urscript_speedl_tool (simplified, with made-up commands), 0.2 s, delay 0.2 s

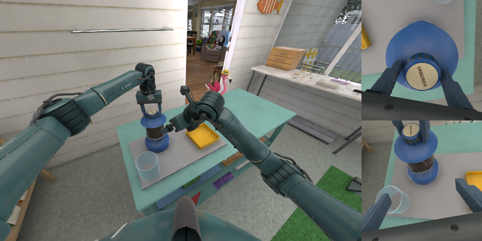R -21 321 370, -46 73 50, 73 0 68, 110. L -145 365 501, -1 100 1, -99 -1 -10, 67. Base. Camera 604, 0 63 77, 100 0 0

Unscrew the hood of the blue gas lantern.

right: speedl(in_tool([0.000, 0.000, 0.000, 0.00, 0.00, 0.00]), a=5)
right: rq_move(0)
left: speedl(in_tool([0.000, 0.000, 0.000, 0.00, 0.00, 0.00]), a=5)
left: rq_move(99)
set_base([0.000, 0.000, 0.00])
